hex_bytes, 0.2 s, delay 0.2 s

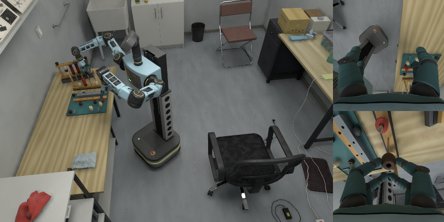R -800 1291 1717, 20 98 -4, 19 0 98, 26, tips 18 -20 131, 19 21 131, -19 8 127, -19 -8 127. L -465 1135 1203, 0 100 0, -100 0 -8, 112, tips 19 66 131, 19 -66 131, -19 -66 131, -19 66 131. Base. Camera 2262, -4 74 68, 100 5 0

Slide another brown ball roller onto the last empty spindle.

82F8028D7800800800E72800800800800800800800800800800800800800800800800800800000800800800800800800800800800800800800800800800
